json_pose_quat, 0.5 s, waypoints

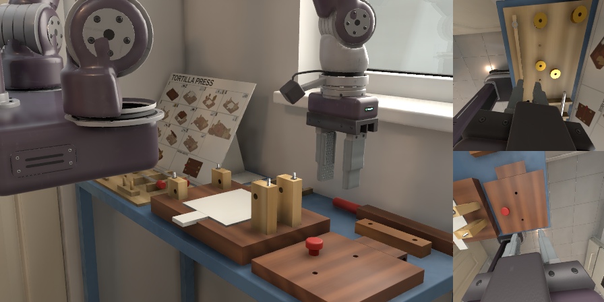R 352 -325 190, -1 0 -100, 1 -100 0, 40. L 314 451 87, 1 -1 -100, 97 -24 1, 23. Base. Camera -213 -820 409, 57 79 -24, 81 -59 -1
{"right": {"position": [0.352, -0.325, 0.190], "rotation": [0.002, -1.000, -0.003, 0.004], "gripper": 0.040}, "left": {"position": [0.314, 0.451, 0.087], "rotation": [0.007, 0.788, 0.616, -0.001], "gripper": 0.023}, "base": [0.000, 0.000, 0.000]}

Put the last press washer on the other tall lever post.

{"left": {"position": [0.293, 0.568, 0.062], "rotation": [-0.001, 0.704, 0.711, -0.003], "gripper": 0.026}}
